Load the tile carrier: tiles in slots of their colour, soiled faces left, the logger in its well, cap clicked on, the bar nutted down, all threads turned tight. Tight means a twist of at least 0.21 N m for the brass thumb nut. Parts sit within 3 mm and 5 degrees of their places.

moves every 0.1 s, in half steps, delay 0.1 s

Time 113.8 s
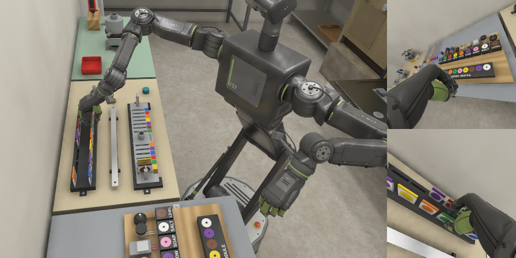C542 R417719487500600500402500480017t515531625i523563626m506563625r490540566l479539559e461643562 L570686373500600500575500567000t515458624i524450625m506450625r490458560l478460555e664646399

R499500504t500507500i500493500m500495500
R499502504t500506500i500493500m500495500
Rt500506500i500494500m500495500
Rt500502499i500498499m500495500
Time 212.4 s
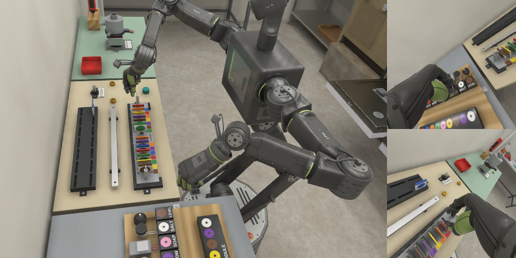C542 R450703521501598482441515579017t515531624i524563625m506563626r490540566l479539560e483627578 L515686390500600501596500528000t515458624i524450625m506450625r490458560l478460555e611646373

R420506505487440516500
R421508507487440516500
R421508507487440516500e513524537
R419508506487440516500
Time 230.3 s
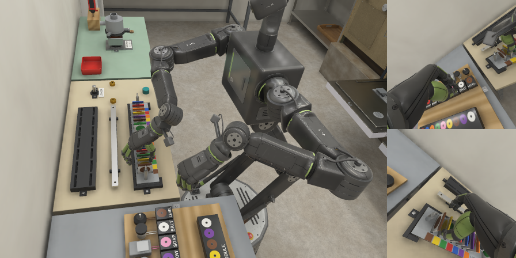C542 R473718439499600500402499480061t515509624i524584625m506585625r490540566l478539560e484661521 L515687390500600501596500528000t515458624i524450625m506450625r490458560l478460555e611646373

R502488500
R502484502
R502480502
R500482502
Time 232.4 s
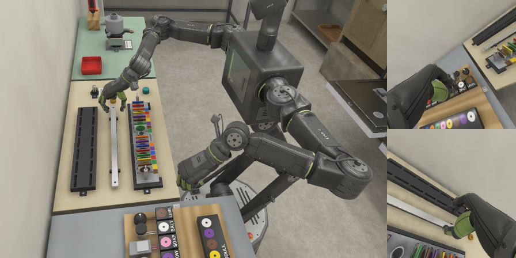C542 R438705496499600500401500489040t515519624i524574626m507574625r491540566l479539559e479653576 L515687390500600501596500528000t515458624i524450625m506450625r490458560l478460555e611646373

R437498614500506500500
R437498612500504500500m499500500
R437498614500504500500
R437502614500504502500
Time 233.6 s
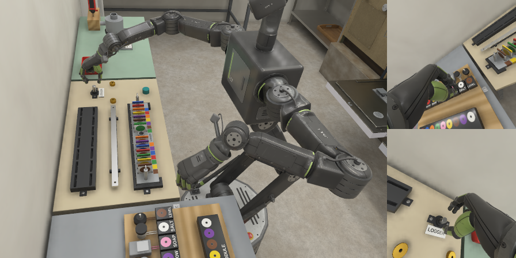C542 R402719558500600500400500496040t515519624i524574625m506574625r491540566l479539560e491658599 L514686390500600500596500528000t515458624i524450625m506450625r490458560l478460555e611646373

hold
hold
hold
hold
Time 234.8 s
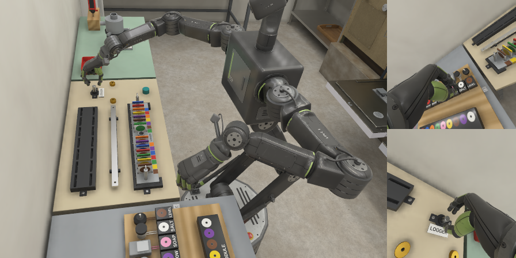C542 R403722558500600500400500496032t516523624i524571625m506571625r491540566l479539560e491659600 L515686390500600501596500528000t515458624i524450625m506450625r490458560l478460555e611646374

R502514500t499504500m500496500
R502510500t500504500i500496500m500496500
R502506500t500505500i500496500m500496500
R502502500t500505500m500496500
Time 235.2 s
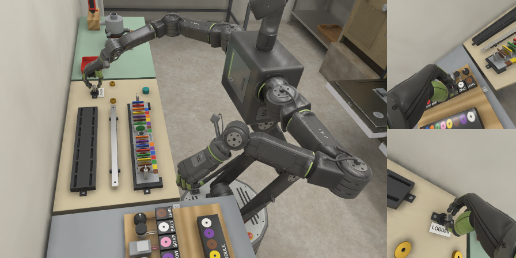C542 R403725558500600500400500496023t515528624i524566625m506566625r491540566l479539560e491660599 L515686390500600500596500528000t515458624i524450625m506450625r490458560l478460555e611646373

R502500500t500504500i500496500m500496500
Rt500505500i500496500m500496500
Rt500505500i500496500m500496500
Rt500505500i500496500m500496500
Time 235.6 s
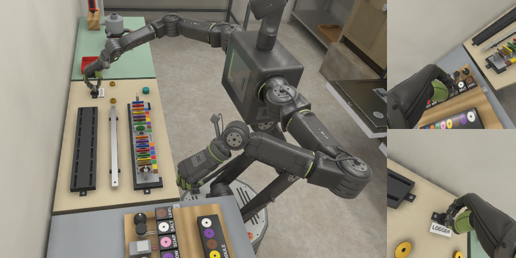C542 R403726558500600500400500496013t515534625i524561625m506561625r491540566l479539560e491661599 L515686390500600500596500528000t515458624i524450625m506450625r490458560l478460555e611646373

R502496500t500500499i500496500m500501500
R502494500t500504499i499500500m500499499
R502492502t500509497i499499499m500496498r500500498l500500498
R502484502t501511497i499498499r500500497l500500497
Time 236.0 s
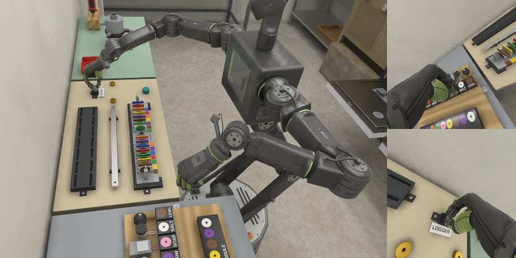C542 R403725558500600500400500496012t515534625i524560626m506561625r491540566l479539560e491661599 L515686390500600500596500528000t515458624i524450625m506450625r490458560l478460555e611646373

R502450500t501509498
R504412499t500508498i499496499m500495498r500500497l501500497
R510390490500498502500r500500497
R523392474500494500500l501501498e502458509
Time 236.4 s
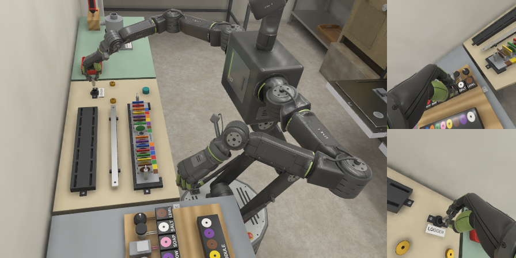C542 R403712557500600500400500496010t515536625i523561625m506561625r491540562l479539556e492657601 L515686390500600500596500528000t515458624i524450625m506450625r490458560l478460555e611646374

R547430446500494500500r499500497l500500498e503468507
R569470418500496500500t500509497i500495498m500494498l500500498
R580492406500496500500t501510496r500501497l500500498
R582496404500494500500t501511496l500501498
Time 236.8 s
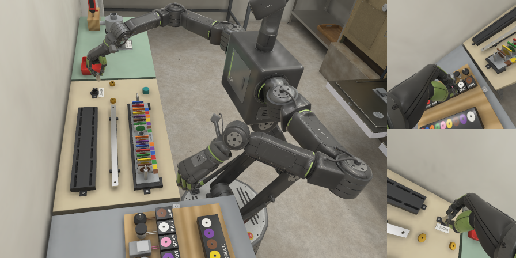C542 R415700544499600500400499493010t515536625i524560625m506561625r490540559l479540554e493650603 L515686390500600500596500528000t515458624i524450625m506450625r490458560l478460555e611646373

R582498404500494498500r500501498
R582498406500494498500r499501498l500501499
R580498406500494500500l500501499
R580500406500494500500
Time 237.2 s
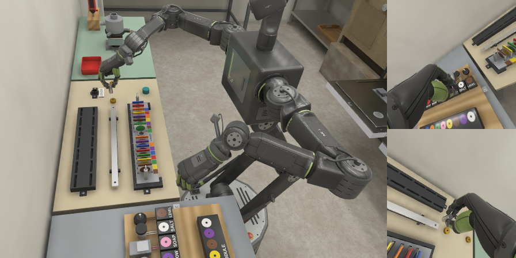C542 R433700523499600500401499488009t515536624i524560625m506561625r490541557l478541552e490650598 L515686390500600501596500528000t515458624i524450625m506450625r490458560l478460555e611646373

R582500406498496498500m500493497r500502499l500501499
R582498406498496498500e465496428
R582498406500494500500e466494422
R582498406500494500500
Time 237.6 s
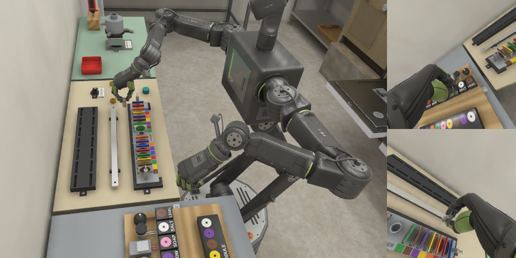C542 R451700502499600500401499485009t516536624i524560625m506561625r490543556l478542551e483651586 L515686390500600500596500528000t515458624i524450625m506450625r490458560l478460555e611646373

R579506408500494498500
R574518417500494498500
R547544448
R520562483498498500500
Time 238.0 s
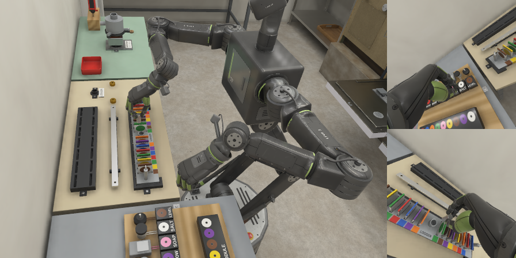C542 R467703482499600501402499480009t516536624i524560625m506561625r490543556l478542551e477651565 L515687390500600501596500528000t515458624i524450625m506450625r490458560l478460555e611646373

R504546501498498500500
R499518506
R499504504
R502502502
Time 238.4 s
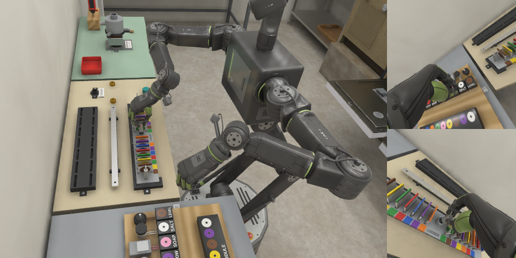C542 R468712482500600500402500480009t516536624i524560625m506561625r490543556l478542551e477657563 L515686390500600500596500528000t515458624i524450625m506450625r490458560l478460555e611646373

hold
hold
R502498502
hold
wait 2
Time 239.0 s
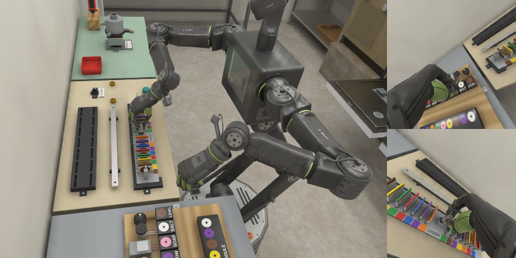C542 R468712481500600500402500480009t516536624i524560625m506561625r490543556l478542551e477657563 L515687390500600501596500528000t515458624i524450625m506450625r490458560l478460555e611646373

R502498502
R501498504
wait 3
R502502502
R502506502
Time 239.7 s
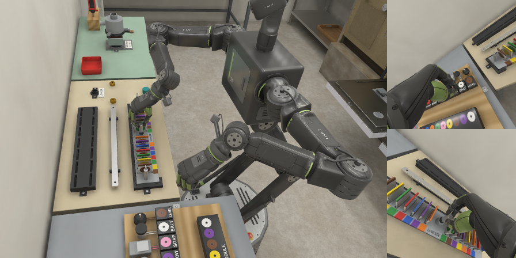C542 R468712482500600500402500480009t516536624i524560625m506561625r490543556l478542551e477657563 L515687390500600501596500528000t515458624i524450625m506450625r490458560l478460555e611646373

R502506502
R500506502
R500512502
R502518502
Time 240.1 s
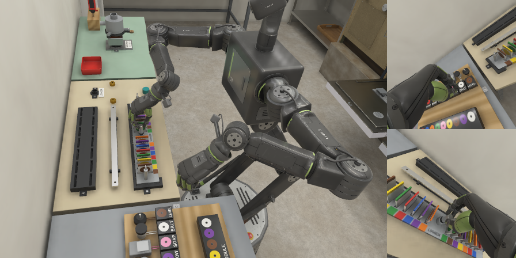C542 R468714482500600500402500480009t516536624i524560625m506561625r490543556l478542551e477658563 L515687390500600501596500528000t515458624i524450625m506450625r490458560l478460555e611646373

R503520505
R501520504
R500516502
R502514502
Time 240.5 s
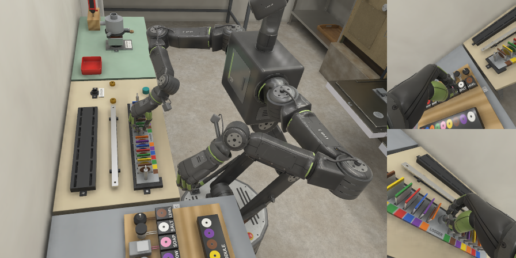C542 R468718482500600500402500480009t516536624i524560625m506561625r490543556l478542551e477660563 L515687390500600501596500528000t515458624i524450625m506450625r490458560l478460555e611646373

R502510502
hold
hold
R501498504
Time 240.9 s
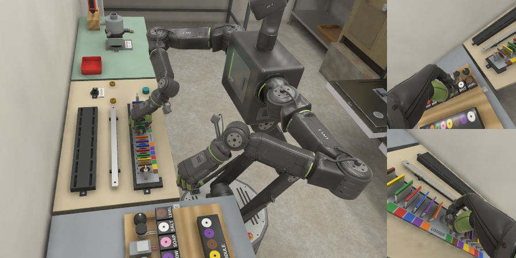C542 R468721482500600500402500480009t516536624i524560625m506561625r490543556l478542551e477662562 L515687390500600501596500528000t515458624i524450625m506450625r490458560l478460555e611646373

hold
hold
Rt500507498i499496499m500495498
R500496502t500503499i500499499m500498499
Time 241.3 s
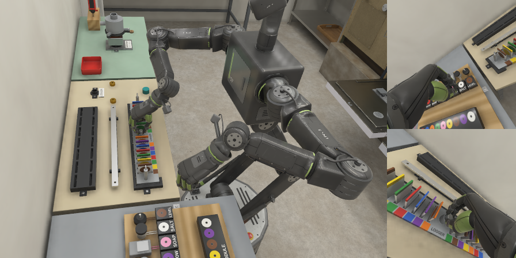C542 R468721482500600500402500480009t516536624i524560625m506561625r490543556l478542551e478662563 L515687390500600501596500528000t515458624i524450625m506450625r490458560l478460555e611646373

R500494502t500499500i500501500m500501500
R502486502t500497500i500503500m500503500
R501450504t500496500i500505500m500505500
R502416513500504500500t500482500i500517501m500516500r500498504l500498504
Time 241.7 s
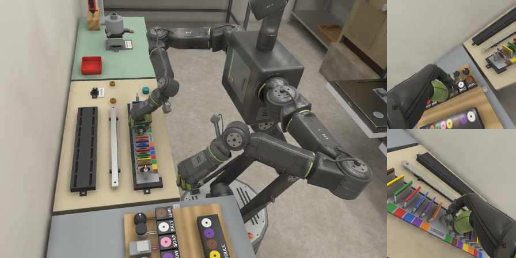C542 R468720482500600500402500480013t516534624i524562625m507562625r490543556l478542551e477661563 L515687390500600501596500528000t515458624i524450625m506450625r490458560l478460555e611646373

R499424555500506500500t500479500i500519501m500519500l500499503
R497454599500508500500m500514500r500498507l501498506
R495478627500508500500t499492500r500500504l501500503
R494492633500508500500r500500502l500500503
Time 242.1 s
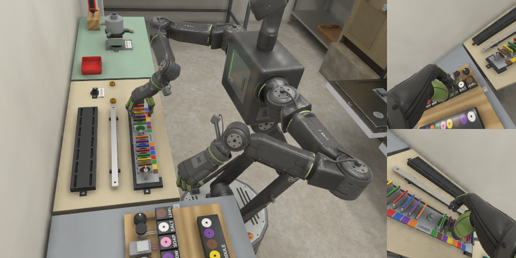C542 R467706493499600500401499484052t516514625i524580626m507581626r490541560l478540555e479653574 L515687390500600501596500528000t515458624i524450625m506450625r490458560l478460555e611646373

R494498633500508500500r500500502l500500502
R494500631502508500500
R495500629502508500500r500500502
R494500631500508498500r500500502l501500501
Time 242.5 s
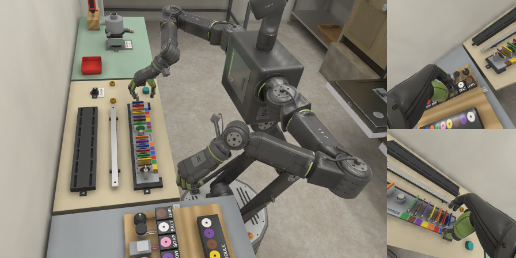C542 R465705522499600500401499490056t515511625i524582626m507582625r490541564l478540558e492652602 L515686390500600501596500528000t515458624i524450625m506450625r490458560l478460555e611646374

R494508631500508498500
R495524627500506500500l500499501
R496552613502504500500l500499501
R497576597502504500500
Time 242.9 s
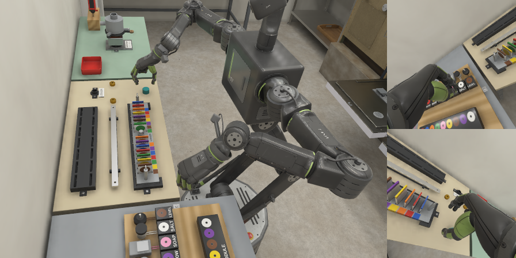C542 R464708550500600500400500495056t515511625i524582626m507582625r490541566l479540559e517651624 L515686390500600501596500528000t515458624i524450625m506450625r490458560l478460555e611646373

R497582575
R497570555
R499542528
R500516508
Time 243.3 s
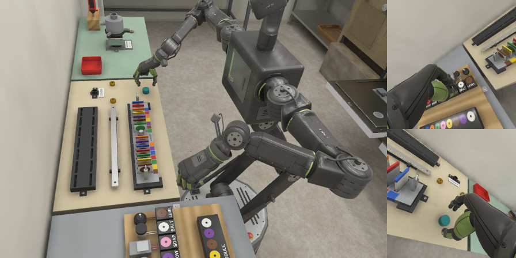C542 R463724568500600500400500497056t515511625i524582626m507582625r490541566l479539560e529651629 L515686390500600500596500528000t515458624i524450625m506450625r490458560l478460555e611646373

R500502500
hold
hold
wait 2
R498498498
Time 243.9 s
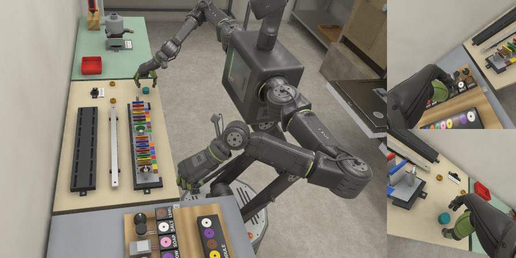C542 R463727569500600500400500497056t515511625i524582626m507582625r490541566l479539560e529652629 L515686390500600500596500528000t515458624i524450625m506450625r490458560l478460555e611646373

hold
R500500498
hold
hold
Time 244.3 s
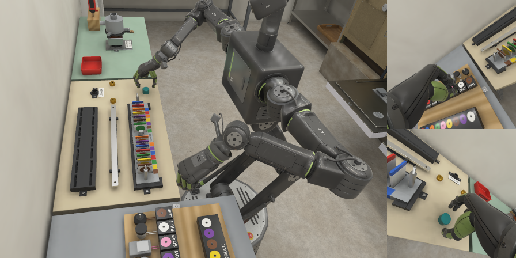C542 R463727568500600500400500497056t515511625i524582626m507582625r490541566l479539560e529652629 L515686390500600500596500528000t515458624i524450625m506450625r490458560l478460555e611646373

R502508498t500505500i499495500m500495500
R503516496
R502520498i500495500m500495500
R502520500t500504500i500494500m500494500
